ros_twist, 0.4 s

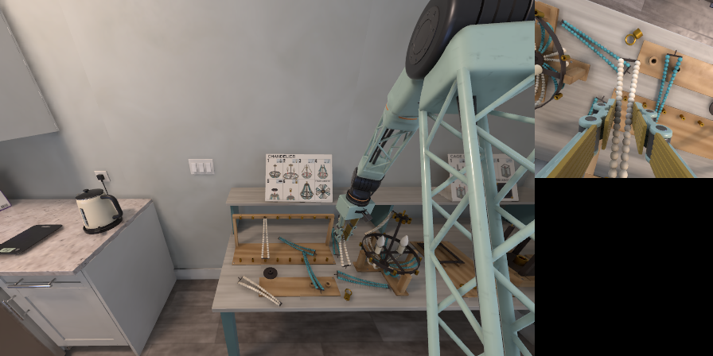R 740 -167 254, 16 2 -99, -19 98 -1, 29. Base. Camera 72 209 881, 91 -1 -42, -1 -100 0

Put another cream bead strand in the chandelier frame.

twist: {linear: {x: -0.075, y: -0.255, z: 0.052}, angular: {x: 0.02, y: -0.02, z: 0.17}}
gripper: {position: 0.000}
cmd_vel: {linear: {x: 0.000, y: 0.000}, angular: {z: 0.000}}
